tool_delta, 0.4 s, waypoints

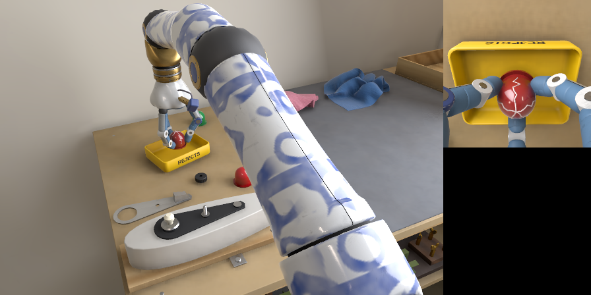R -128 414 731, 0 100 0, -99 0 -14, 30, tips 0 -24 146, 20 12 146, -19 10 146. Base. Camera 1306, -3 52 85, 100 5 0

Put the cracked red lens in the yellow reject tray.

R501500529500500500485t500509497i487494494m513492494 B500500500
